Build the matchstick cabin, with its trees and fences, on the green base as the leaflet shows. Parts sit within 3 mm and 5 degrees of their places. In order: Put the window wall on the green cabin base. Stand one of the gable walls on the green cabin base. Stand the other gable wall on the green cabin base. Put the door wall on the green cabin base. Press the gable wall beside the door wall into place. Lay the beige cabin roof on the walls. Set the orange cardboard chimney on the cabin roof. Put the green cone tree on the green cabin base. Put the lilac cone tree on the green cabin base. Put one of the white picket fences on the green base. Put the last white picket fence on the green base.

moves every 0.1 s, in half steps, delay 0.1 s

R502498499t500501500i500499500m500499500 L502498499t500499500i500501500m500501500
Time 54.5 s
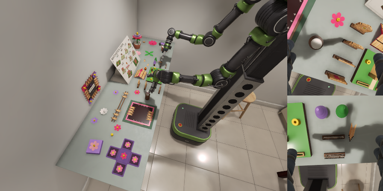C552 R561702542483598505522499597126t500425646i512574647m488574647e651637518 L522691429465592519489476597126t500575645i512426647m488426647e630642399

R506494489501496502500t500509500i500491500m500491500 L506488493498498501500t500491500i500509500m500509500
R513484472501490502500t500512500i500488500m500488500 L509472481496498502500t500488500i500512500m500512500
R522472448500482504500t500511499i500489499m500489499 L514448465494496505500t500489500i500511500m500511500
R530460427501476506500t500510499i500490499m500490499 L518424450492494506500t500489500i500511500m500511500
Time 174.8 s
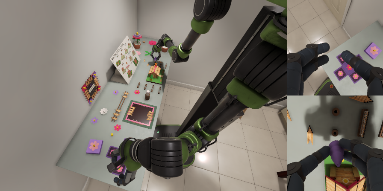C552 R541706536500600500599500487014t500485645i512514646m488517646e575638450 L483628264458585469441500581020t500519645i512482647m488482647e568641301

R500424444500494498500
R500418440500494498500
R498420442500494498500
R499426446500494498500
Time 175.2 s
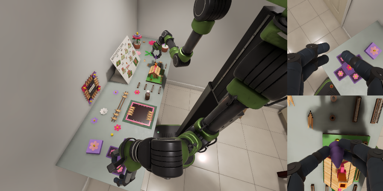C552 R540693527502600501600498490014t500485645i512514646m488517647e576641441 L483628264458585469441500581020t500519645i512482647m488482647e568641301

R500442458
R501456470
R502476482
R501488492
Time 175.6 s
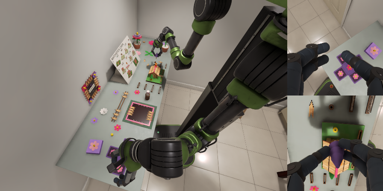C552 R540685521502600501600498492014t500485645i512514646m488517647e577642436 L483628264458585469441500581020t500519645i512482647m488482647e568641301

hold
Ri500496498m500492497
hold
hold
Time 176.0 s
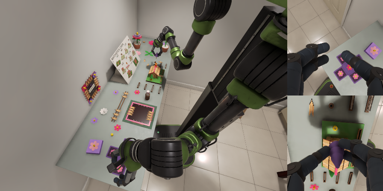C552 R540684521502600501600498492014t500485645i512514646m488517646e577642436 L483628264458585469441500581020t500519645i512482647m488482647e568641301

hold
R504516500496500504500
R506536501493500507500
R506558503493500507500
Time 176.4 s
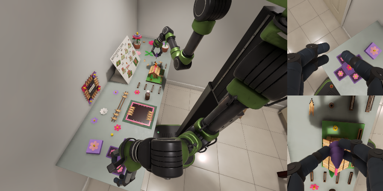C552 R540687521501600499600499492014t500485645i512514646m488517646e577642437 L483628264458585469441500581020t500519645i512482647m488482647e568641301

R504572504
R502580500498500502500
R502584498
R502584498
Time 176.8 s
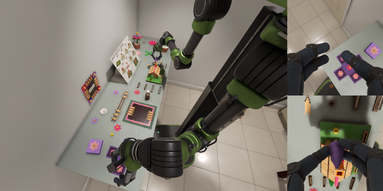C552 R541700521499600496600501492014t500485645i512514646m488517646e577641437 L483628264458585469441500581020t500519645i512482647m488482647e568641301

R502580500
R502560500
R502538500
hold
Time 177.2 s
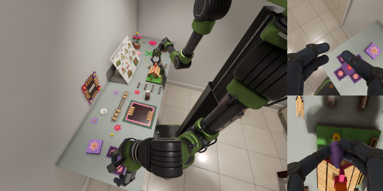C552 R540711521499600496600501492014t500485645i512514646m488517646e576641439 L483628264458585469441500581020t500519645i512482647m488482647e568641301

R502506498
hold
hold
R502500498
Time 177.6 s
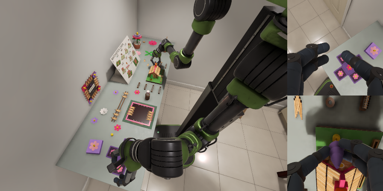C552 R540712521499600497600501492014t500485645i512514646m488517646e576641439 L483628264458585469441500581020t500519645i512482647m488482647e568641301

R502506500500500502500
R502508500
R502510500i500497499m500492497
R502508500500500502500
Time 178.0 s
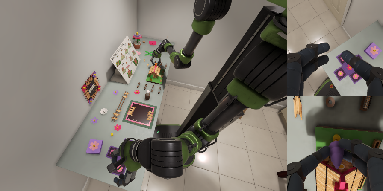C552 R540714521498600497600502492014t500485645i512514646m488517646e576641439 L483628264458585469441500581020t500519645i512482647m488482647e568641301

R502508498
R502508498
R502512498
R502498500
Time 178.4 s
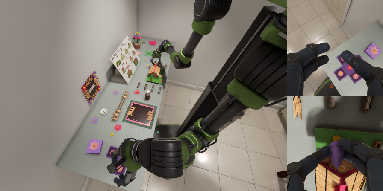C552 R540714521497600497600503492014t500485645i512514646m488516646e576641439 L484628264458585469441500581020t500519645i512482647m488482647e568641301

R502498500
hold
hold
hold
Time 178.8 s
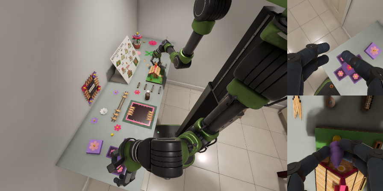C552 R540714521497600496600502492014t500484645i512514646m488516646e577641439 L483628264458585469441500581020t500519645i512482647m488482647e568641301

R502498498
hold
R502496498
R502494498
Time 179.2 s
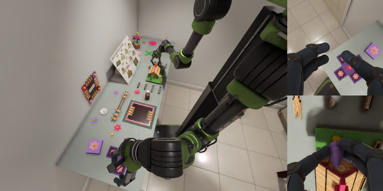C552 R540714521497600497600502492014t500484645i512514646m488516646e577641439 L483628264458585469441500581020t500519645i512482647m488482647e568641301

R502492498
hold
R502494500
hold
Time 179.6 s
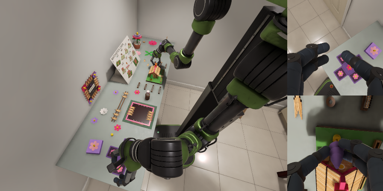C552 R540713521497600497600502492014t500484645i512514646m488517646e577641439 L483628264458585469441500581020t500519645i512482647m488482647e568641301

hold
hold
hold
hold
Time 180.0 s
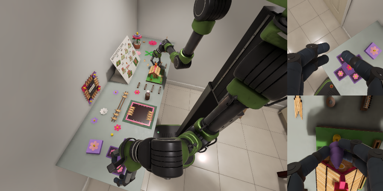C552 R540713521497600497600502492014t500484645i512514646m488517646e577641439 L483628264458585469441500581020t500519645i512482647m488482647e568641301

R504500500
R504504500
R504506500i500499500
R504508500
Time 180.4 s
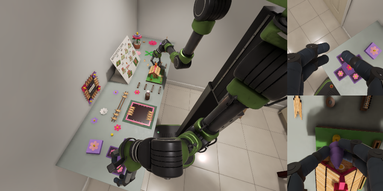C552 R541714521497600497600502492014t500484645i512514646m488517646e577641439 L483628264458585469441500581020t500519645i512482647m488482647e568641301

R502508500
R502510500
R502512500
R502512498
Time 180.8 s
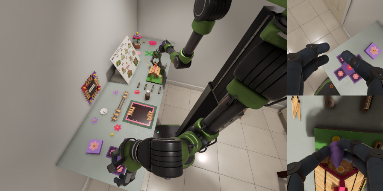C552 R541716521497600497600502492014t500484645i512514646m488517646e577641439 L483628264458585469441500581020t500519645i512482647m488482647e568641301

R502512500
R502508500
R502506500
R502504500
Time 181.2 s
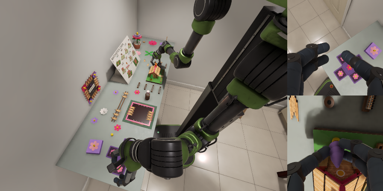C552 R541717521497600497600502492014t500484645i512514646m488517646e576641440 L483628264458585469441500581020t500519645i512482647m488482647e568641301

hold
R502502498
hold
hold
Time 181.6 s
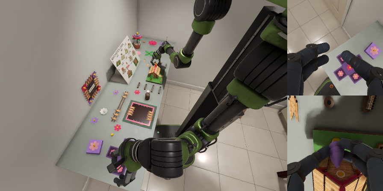C552 R541718521497600497600502492014t500484645i512514646m488516646e576641440 L483628264458585469441500581020t500519645i512482647m488482647e568641301

hold
Rt500504499m500493498
Rt500501500i500499500m500498500
Rt500499500i500501500m500501500
Rt500498500i500503500m500502500
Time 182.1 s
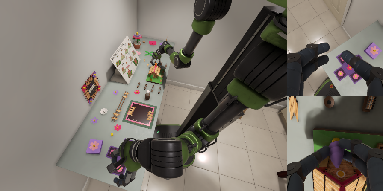C552 R541718521497600497600502492015t500484645i512514646m488517646e576641440 L483628264458585469441500581020t500519645i512482647m488482647e568641301

Rt500497500i500504500m500503500
R502500500t500496500i500505500m500504500
Rt500490500i500510500m500510500
hold
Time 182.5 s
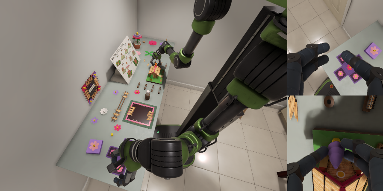C552 R541718521497600497600502492024t500479645i512519646m488521646e576641440 L483628264458585469441500581020t500519645i512482647m488482647e568641301

Rt500494500m500504500
Rt500498500
hold
hold
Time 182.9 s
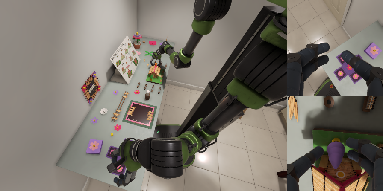C552 R541718521497600497600502492038t500472645i512526646m488527647e576641440 L483628264458585469441500581020t500519645i512482647m488482647e568641301

R502478500
R504458500t500504500i500496500m500496500
R508430501502502500500t500508500i500493500m500493500
R519420504502504500500t500504499i500498500m500497500
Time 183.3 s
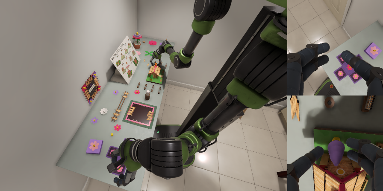C552 R541714521497600497600502492034t500474645i512525646m488525647e577641438 L483628264458585469441500581020t500519645i512482647m488482647e568641301

R550446515508508497500t500502500i500498500m500498500
R583484528512514495500t500505500i500496500m500495500
R606520536515518492500t500504500
R613532541515518492500t500504500i500496500m500495500
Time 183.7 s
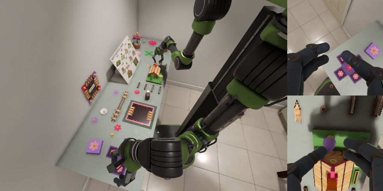C552 R550706524499600502599501487024t500480645i512520646m488520647e579642436 L483628264458585469441500581020t500519645i512482647m488482647e568641301

R608536539515518492500i500499500m500499500
R598532534515516492500t500505499i500497499m500497499
R579526526514512495500t500501500i500499500m500499500
R558518518510508495500t500503499i500497499m500496499
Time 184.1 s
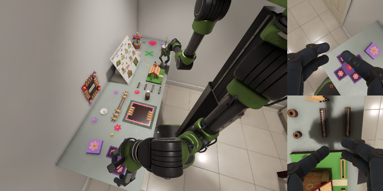C552 R568712531503599510597499477016t500484645i512517646m488517646e581642437 L484628264458585469441500581020t500519645i512482647m488482647e568641301

R533510511t500498501i500499501m500500501
R517504504502504498500
hold
hold
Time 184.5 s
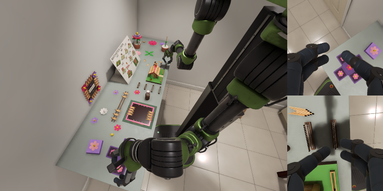C552 R573714533505599513596498474017t500483646i512516647m488516647e581642437 L483628264458585469441500581020t500519645i512482647m488482647e568641301

hold
R500516500
R498534500
R498554500500498500500
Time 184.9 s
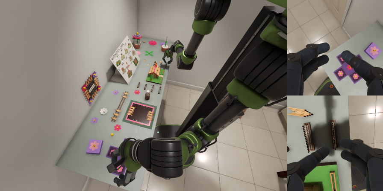C552 R573716533506599513596498473017t500482646i512516647m488516647e581641438 L483628264458585469441500581020t500519645i512482647m488482647e568641301

R500560500
R502550500
R502534500
R502516500
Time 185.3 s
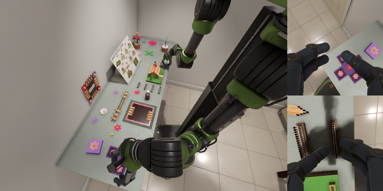C552 R573725533506599513597498474017t500482646i512516647m488516647e581641441 L483628264458585469441500581020t500519645i512482647m488482647e568641301

R502508500
hold
hold
hold
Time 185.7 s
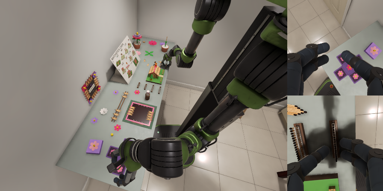C552 R573726534506599513597498474017t500482646i512516647m488516647e582641441 L483628264458585469441500581020t500519645i512482647m488482647e568641301

Rt500506500i500494500m500494500
hold
Rt500506500i500494500m500494500
Rt500506500i500494500m500494500
Rt500506500i500494500m500494500
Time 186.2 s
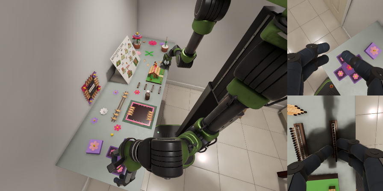C552 R573726534506599513597498474004t500489646i512510647m488510647e582641441 L483628264458585469441500581020t500519645i512482647m488482647e568641301

Rt500504499i500497499m500497499
Rt500511494i500491495m500491495
Rt500521487i500483490m500483490
Rt500528482i500477487m500477487
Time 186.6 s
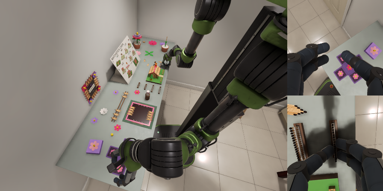C552 R573726533506599513597498474000t500492645i512508646m488508646e582641441 L483628264458585469441500581020t500519645i512482647m488482647e568641301

Rt500526483
R502496500
R502492500t500525484
R500484498
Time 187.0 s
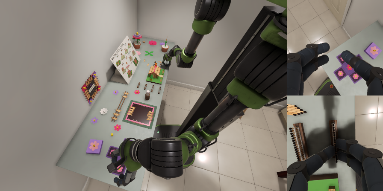C552 R573726534506599513597498474000t500493644i512508646m488508646e582641441 L484628264458585469441500581020t500519645i512482647m488482647e568641301

R500476498
R498464500
R496454500
R488454503
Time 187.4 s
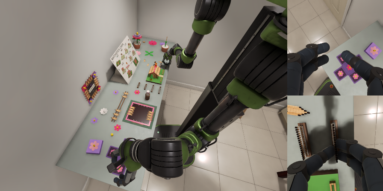C552 R572721534506599513597498474000t500493644i512508646m488508646e581641439 L483628264458585469441500581020t500519645i512482647m488482647e568641301

R477464506
R469476509
R469484509
R477488506
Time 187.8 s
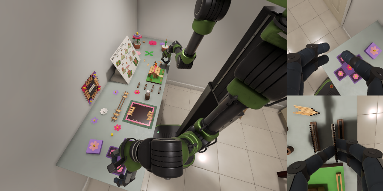C552 R568716535506599513597498474000t500493644i512508646m488508646e580641439 L483628264458585469441500581020t500519645i512482647m488482647e568641301

hold
hold
hold
hold
R498492480
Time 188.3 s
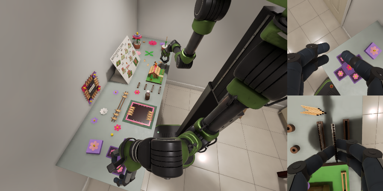C552 R566715535506599513597498474000t500493644i512508646m488508646e580641439 L483628264458585469441500581020t500519645i512482647m488482647e568641301

R494482458
R487470427500500498500
R483460407500500496500
R479452388499500494500
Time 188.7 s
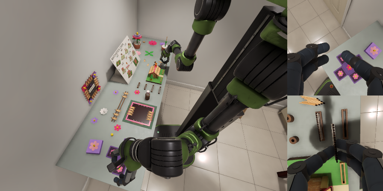C552 R564711526507599513597497474000t500493644i512508646m488508646e580643428 L483628264458585469441500581020t500519645i512482647m488482647e568641301

R478448378499500494500
R477446372497500494500t500524485i500476487
R475446370
R475446372498500496500
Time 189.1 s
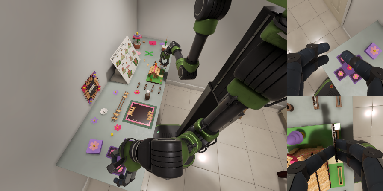C552 R560702504510599512596493474000t500493644i512508646m488508646e582642408 L483628264458585469441500581020t500519645i512482647m488482647e568641301

R475448374497500494500
R478450382
R479454392498500496500
R485464415
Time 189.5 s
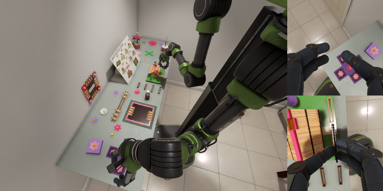C552 R555693484513598512596490474000t500493644i512508646m488508646e589637390 L483628264458585469441500581020t500519645i512482647m488482647e568641301

R490474437498500498500
R495486466
hold
hold
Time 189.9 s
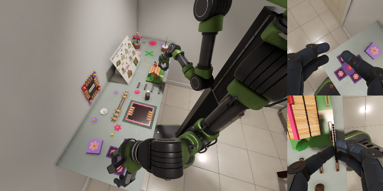C552 R554690475514598511596489474000t500493644i512508646m488508646e594634384 L484628264458585469441500581020t500519645i512482647m488482647e568641301

hold
hold
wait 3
R502500502
R502502504
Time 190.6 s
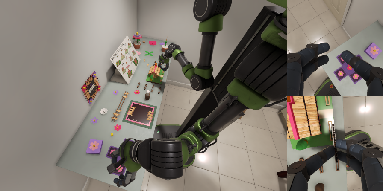C552 R554690475514598511596489474000t500493644i512508646m488508646e594634385 L483628264458585469441500581020t500519645i512482647m488482647e568641301

hold
hold
hold
R504516500
R504536500
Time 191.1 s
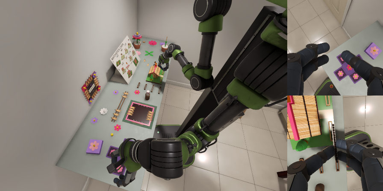C552 R554690476514598511596489474000t500493644i512508646m488508646e594634385 L483628264458585469441500581020t500519645i512482647m488482647e568641301

R504560500
R502576500
R502586500
R502590500
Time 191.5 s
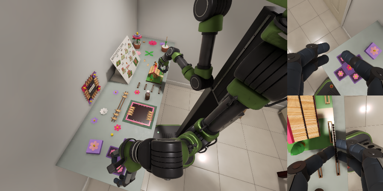C552 R554701475514598511596489474000t500493644i512508646m488508646e594635385 L483628264458585469441500581020t500519645i512482647m488482647e568641301

R502590502
R502584502
R502564500
R502540500500500500500
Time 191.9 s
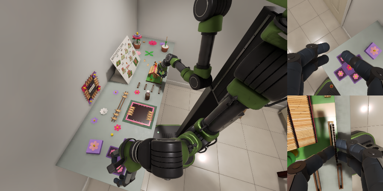C552 R554716476514598511596489474000t500493644i512508646m488508646e593636388 L483628264458585469441500581020t500519645i512482647m488482647e568641301

R502518500
hold
Rt500524486i500476486m500477487
hold
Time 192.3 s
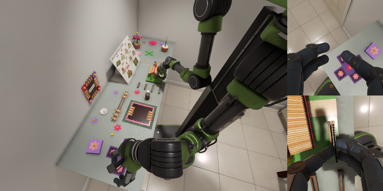C552 R554719475514598511596489474000t500493644i512508646m488508646e593636388 L483628264458585469441500581020t500519645i512482647m488482647e568641301

hold
R500502502
R500506502
R500510502
R500512500
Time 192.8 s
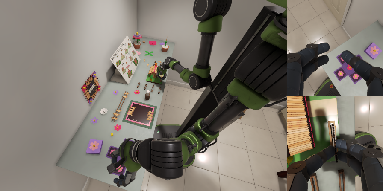C552 R554720476514598511596489474000t500493644i512508646m488508646e593636389 L483628264458585469441500581020t500519645i512482647m488482647e568641301

R500510500
R502510500
R502508502
R502510500
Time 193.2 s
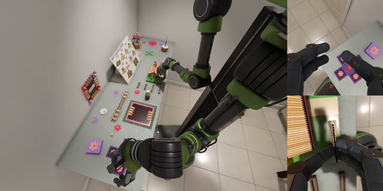C552 R554722475514598511596489474000t500493644i512508646m488508646e592636389 L483628264458585469441500581020t500519645i512482647m488482647e568641301

R502508500
R502508500
hold
hold
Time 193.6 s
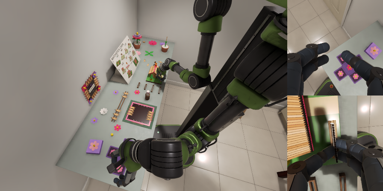C552 R554723475514598511596489474000t500493644i512508646m488508646e592637390 L484628264458585469441500581020t500519645i512482647m488482647e568641301

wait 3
Rt500518490i500481490m500482491
Rt500506497i500493497m500494497
Rt500499500i500501500m500501500
Rt500498500i500502500m500502500
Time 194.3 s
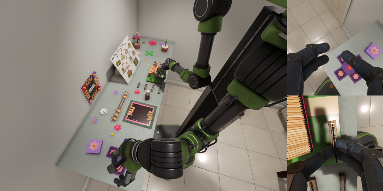C552 R554723475514598511596489474000t500491644i512509646m488509646e592637390 L484628264458585469441500581020t500519645i512482647m488482647e568641301

Rt500497500i500503500m500503500
Rt500497500i500504500m500504500
Rt500495500i500505500m500505500
Rt500495501
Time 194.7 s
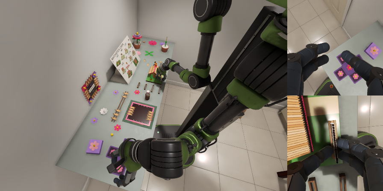C552 R554723475514598511596489474009t500487644i512513646m488513646e592637390 L483628264458585469441500581020t500519645i512482647m488482647e568641301

hold
hold
R502496502t500498500i500502500m500502500
R502480502
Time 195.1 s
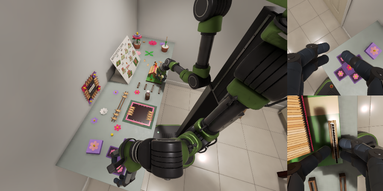C552 R554723476514598511596489474015t500484645i512515646m488515646e592637390 L483628264458585469441500581020t500519645i512482647m488482647e568641301

R502458502
R503426506
R503404514
R506390538498500502500
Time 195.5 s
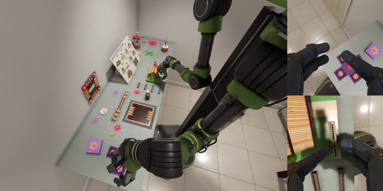C552 R554713476514598511596489474017t500483645i512517646m488517646e593636387 L483628264458585469441500581020t500519645i512482647m488482647e568641301

R508392561
R509408594494500505500
R511430613494500505500
R515454631493502507500
